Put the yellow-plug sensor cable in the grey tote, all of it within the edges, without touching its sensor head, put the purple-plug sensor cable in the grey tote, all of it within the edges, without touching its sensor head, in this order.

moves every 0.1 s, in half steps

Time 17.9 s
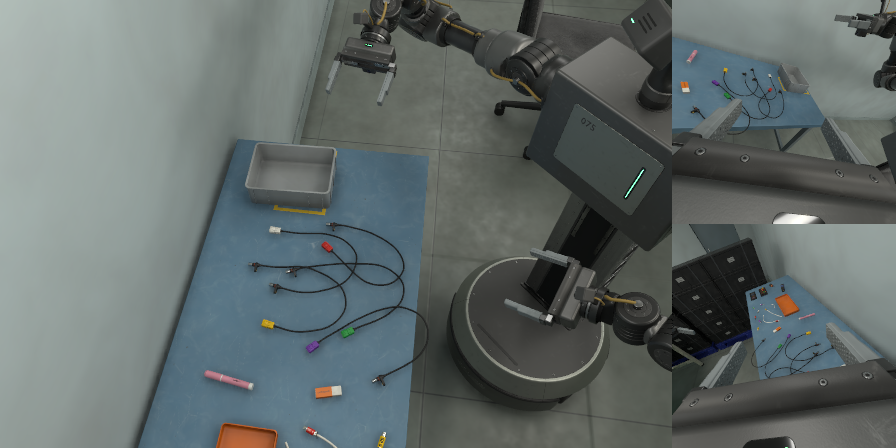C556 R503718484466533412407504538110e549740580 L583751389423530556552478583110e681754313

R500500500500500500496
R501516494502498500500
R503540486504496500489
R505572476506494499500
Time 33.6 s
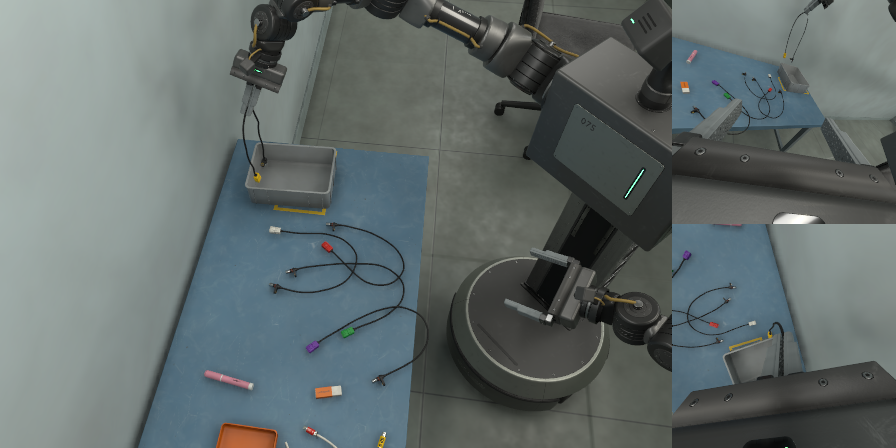C556 R441730489462588471408466520003e523683531 L583750389423530556552478583110e681754313

R496502594506498499500
R497500588504498498500
R496500572504498498500
R498500552
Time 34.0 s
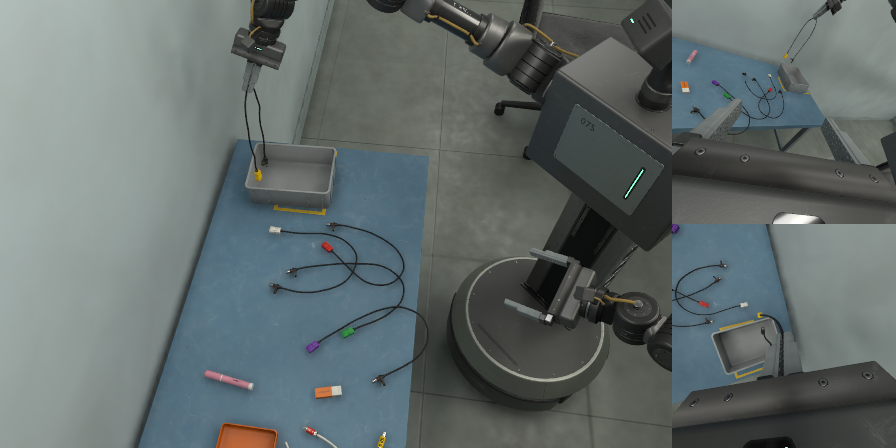C556 R440730506463589473407467517003e524683536 L583750389423530556552478583110e681754313

R499500526
hold
hold
hold
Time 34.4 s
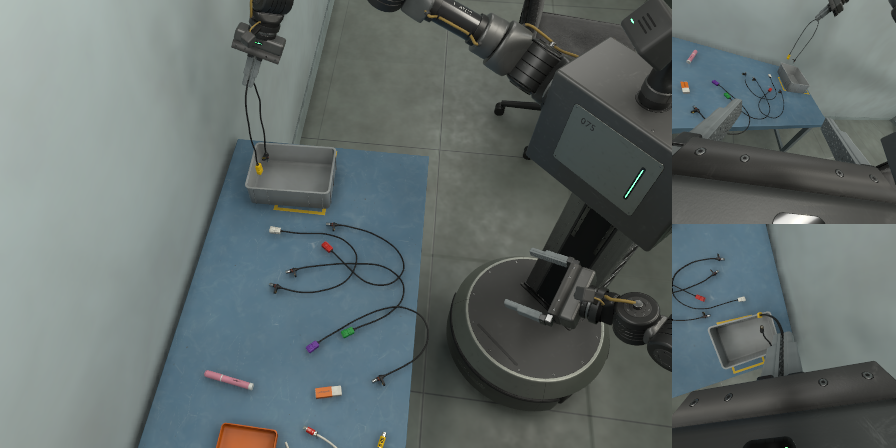C556 R440730510463589473407467517003e525683536 L583751389423530556552478583110e681754313

hold
hold
hold
hold
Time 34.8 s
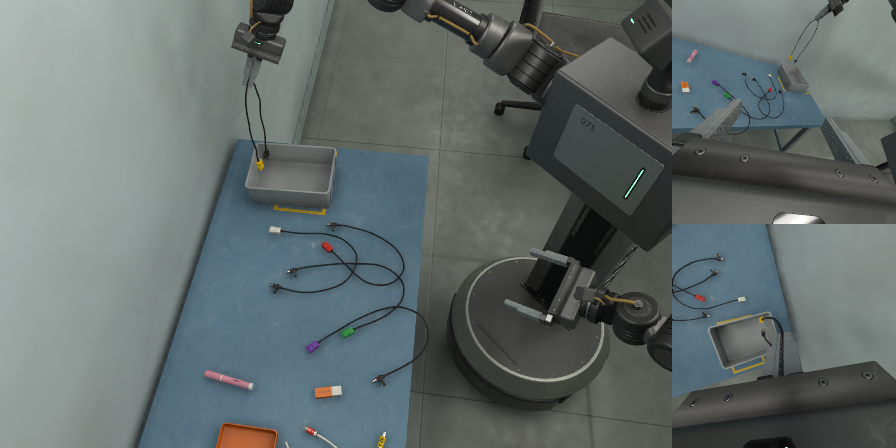C556 R440730510463589473407467517003e525683536 L583751389423530556552478583110e681754313

hold
hold
hold
hold
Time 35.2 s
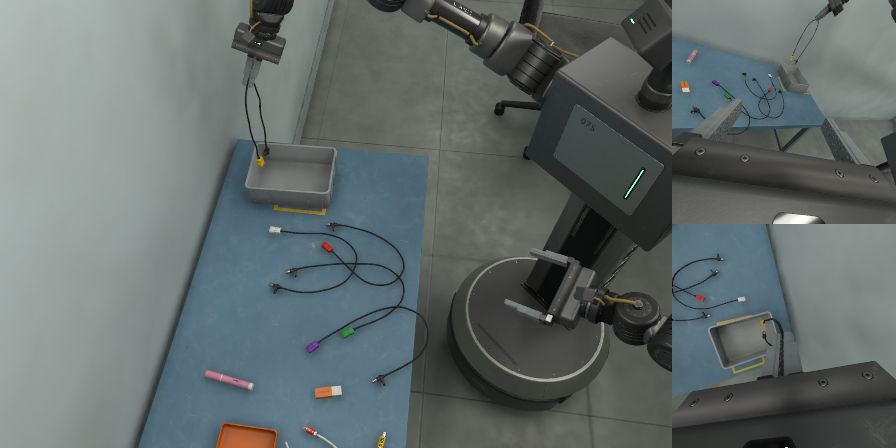C556 R440730510463589473407467517003e525683536 L583751389423530556552478583110e681754313

hold
hold
hold
hold
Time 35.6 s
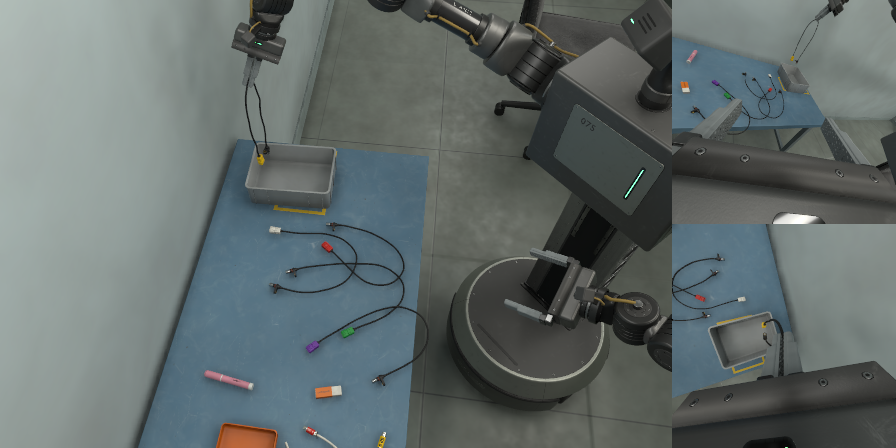C556 R440730510463589473407467517003e525683536 L583751389423530556552478583110e681754313

hold
hold
hold
hold
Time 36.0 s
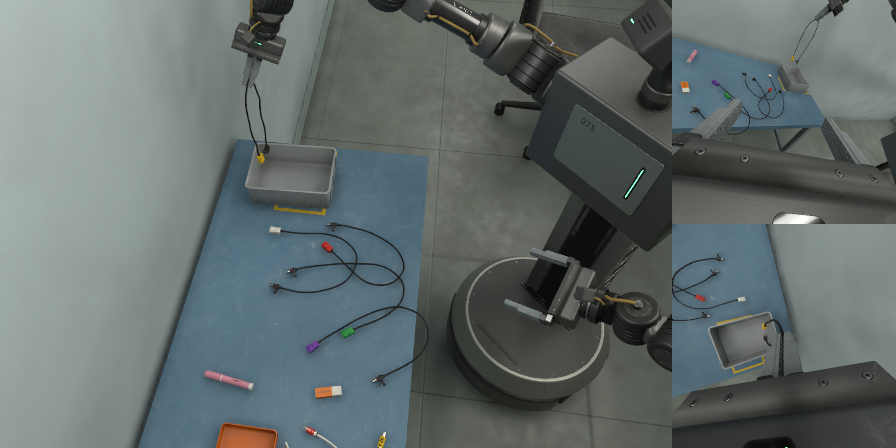C556 R440730510463589473407467517003e525683536 L583751389423530556552478583110e681754313

hold
hold
hold
hold
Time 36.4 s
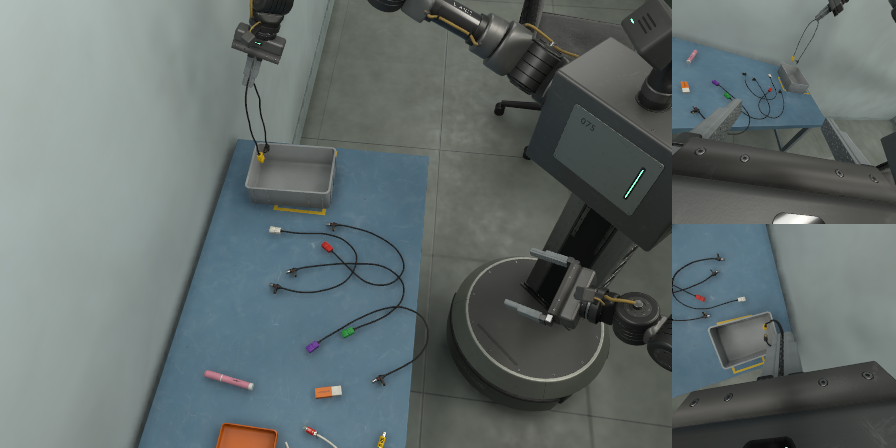C556 R440730510463589473407467517003e525683536 L583751389423530556552478583110e681754313

hold
hold
hold
R500522502
R500550502500498500500
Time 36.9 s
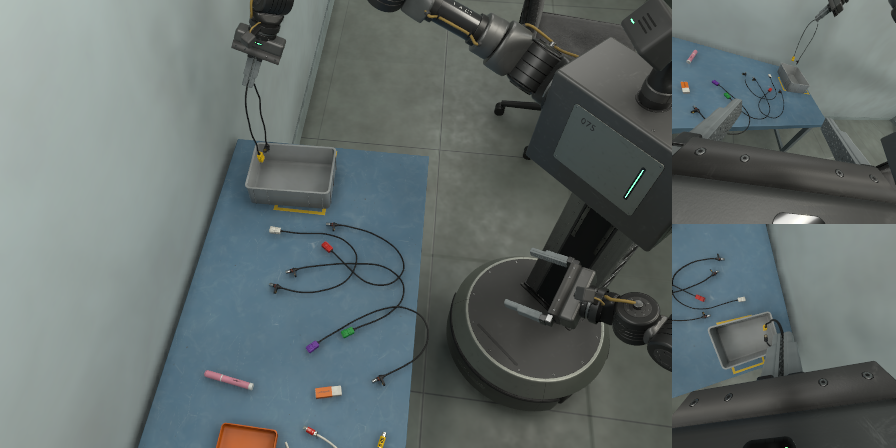C556 R440731510463589474407467517003e525684537 L583751389423530556552478583110e681754313

R498576504
R497590506
R504596502
R514594499
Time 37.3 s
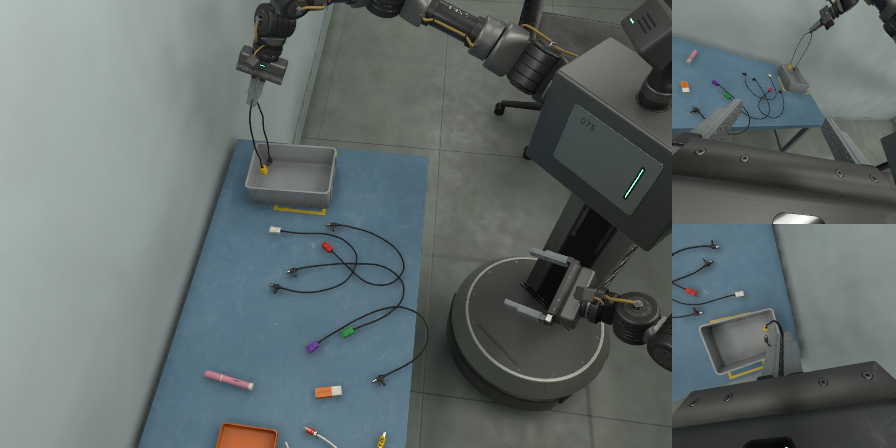C556 R440749510464589473407467516003e524694545 L583751389423530556552478583110e681754313

R534582498498500498500
R553568496498498496500
R567560495499498494500
R571558493499498494500
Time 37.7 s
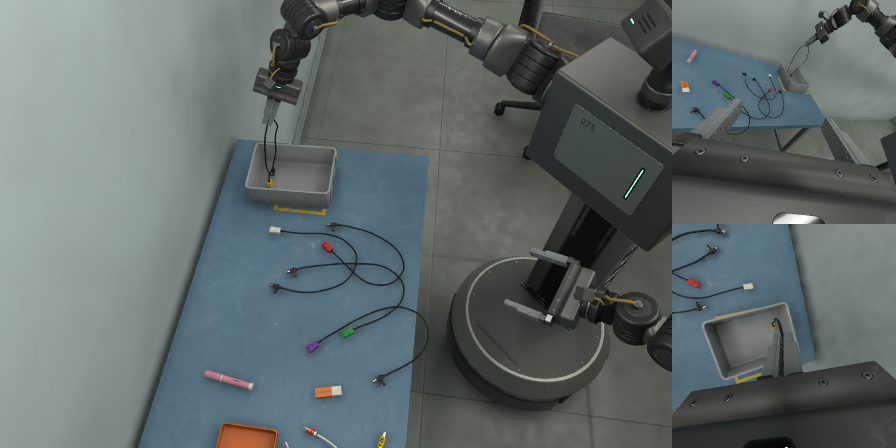C556 R449764509466590473406469516003e527703556 L583751389423530556552478583110e681754313

R569560493499498492500
R565564493499498492500
R559570492497500492500
R555572494497500494500
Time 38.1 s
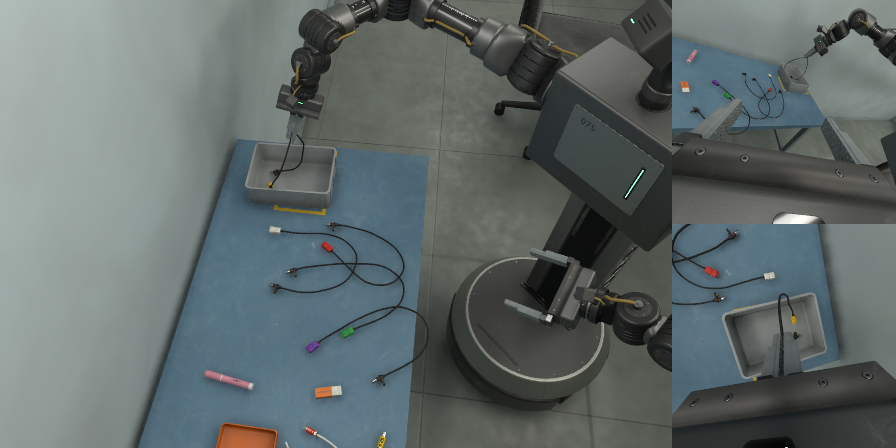C556 R463777508470591472405474516003e532710564 L583751389423530556552478583110e681754313

R549576495499498494500
R541578496499498494500
R532584497499498494500
R524584499499500494500
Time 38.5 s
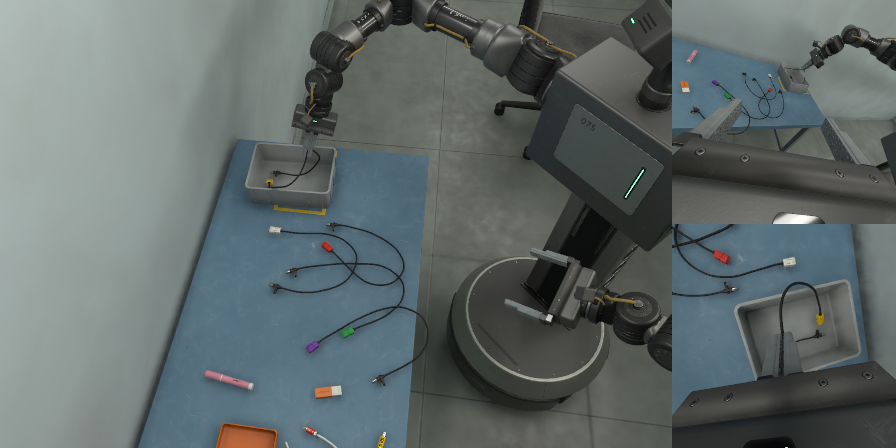C556 R471794507474592471404478515003e533716567 L583751389423530556552478583110e681754313

R516580498498500496500
R512578499498500496500
R506572501498498496500
R502564500
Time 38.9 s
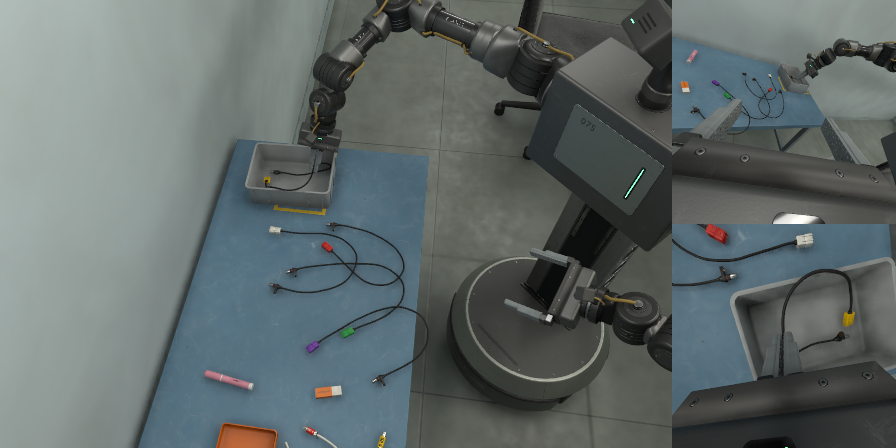C556 R474810507478593470403482515003e531720565 L583751389423530556552478583110e681754313

R498556500
R500548500498500498500
R500528500
R502510500
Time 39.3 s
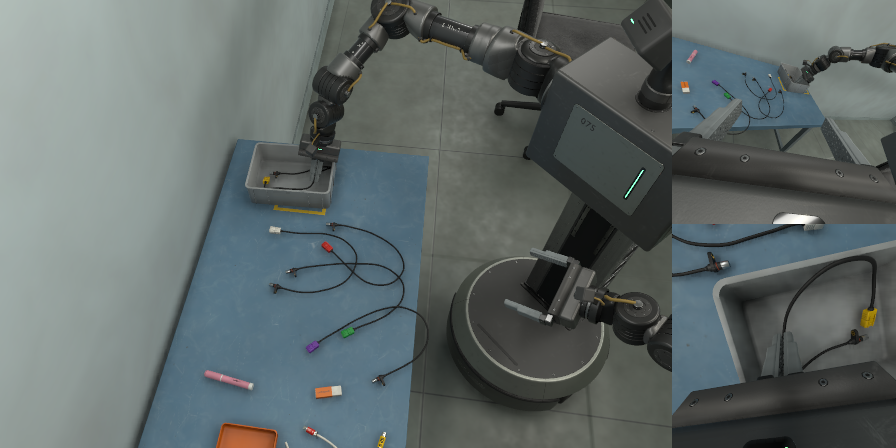C556 R474820506480593469402483514003e529722562 L583751389423530556552478583110e681754313

R500500500
hold
hold
hold
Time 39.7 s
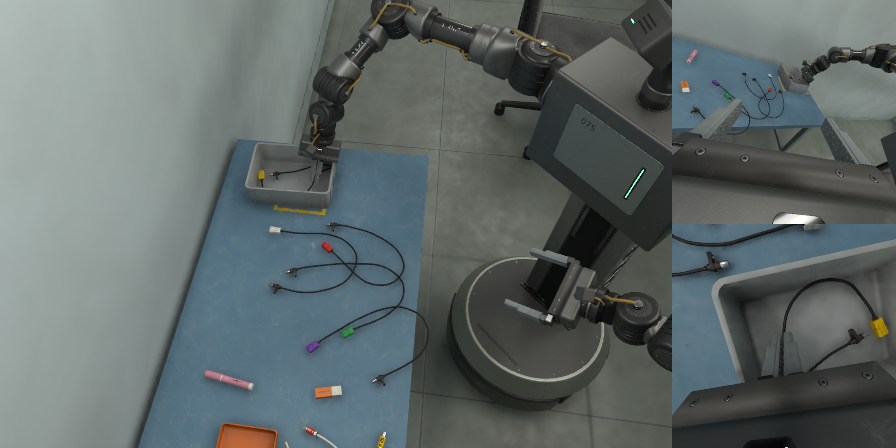C556 R474820506479593469403483515003e529723562 L583751389423530556552478583110e681754313

hold
hold
R500500500500500500519
hold
hold
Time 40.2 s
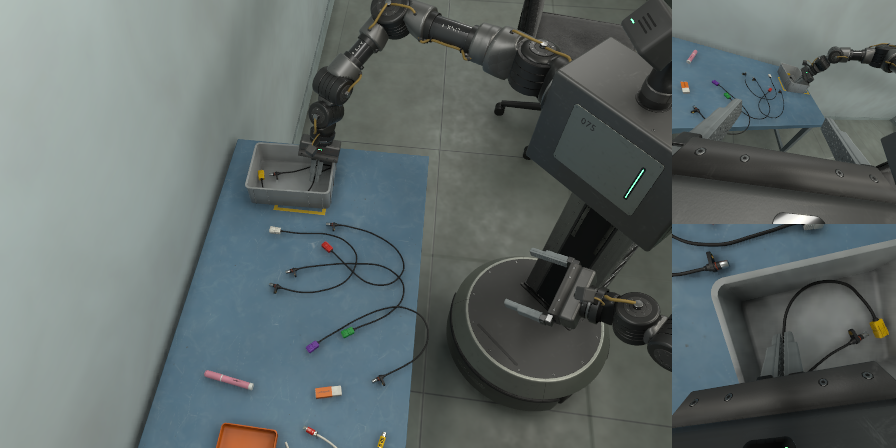C556 R474820506479593469403483515010e529723562 L583751389423530556552478583110e681754313

hold
hold
hold
R502484500
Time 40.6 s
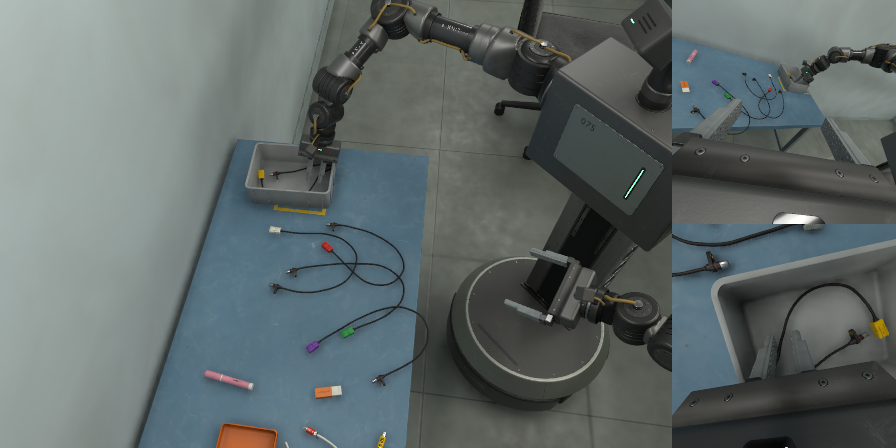C556 R474820506479593469402483515022e529723562 L583751389423530556552478583110e681754313

R502460502
R502428502
R506404503
R513392489500494500500
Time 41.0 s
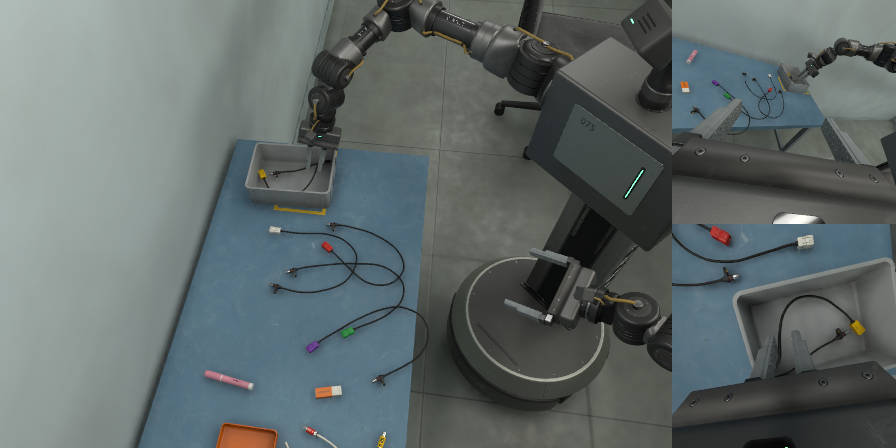C556 R474804507479593469403483514022e532720566 L583751389423530556552478583110e681754313

R526398467500486498500
R541424440501478494500
R553458413501470492500
R559486400501466492500
